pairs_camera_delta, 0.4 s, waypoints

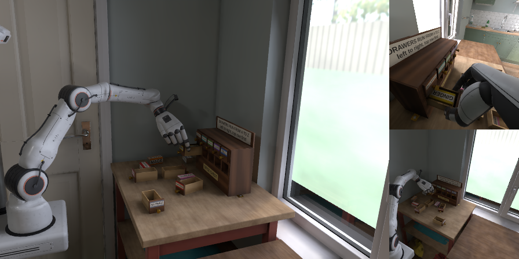R -46 80 1560, 40 83 40, 37 25 -90, 29, tips 21 32 176, 21 101 178, 9 64 89, -14 60 79, -31 59 73. Base. Camera 600, 3 -97 -25

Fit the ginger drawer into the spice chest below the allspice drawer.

position x=+11 y=-1 z=+4 rotation rx=-0.4 ry=-0.2 rz=+0.0 grip=-15 thumb thumb_x=+3 thumb_y=+27 thumb_z=-6 index index_x=+4 index_y=-26 index_z=-7 middle middle_x=+0 middle_y=+0 middle_z=+0 ring ring_x=+0 ring_y=+0 ring_z=-1 little little_x=+1 little_y=+0 little_z=+0 | base forward=+0 left=+0 turn_left=+0.0
